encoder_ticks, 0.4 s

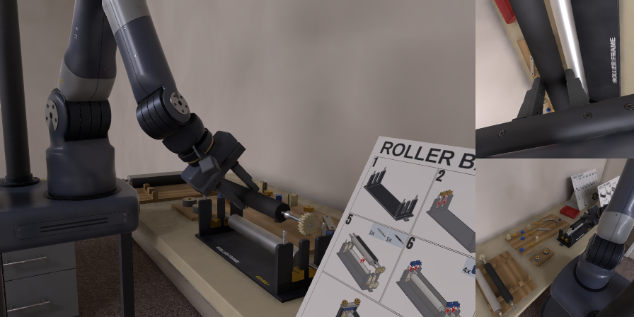R joints 74 32 117 74 45 -47, 303 -300 131, 71 1 -70, -70 0 -71, 32. Torso joints 496. Base. Camera -94 -979 337, 48 86 -17, 87 -49 0
2892,2418,3384,2895,2563,1514,32,496,0,0,2048

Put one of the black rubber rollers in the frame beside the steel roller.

2898,2455,3373,2917,2559,1477,19,497,0,0,2048
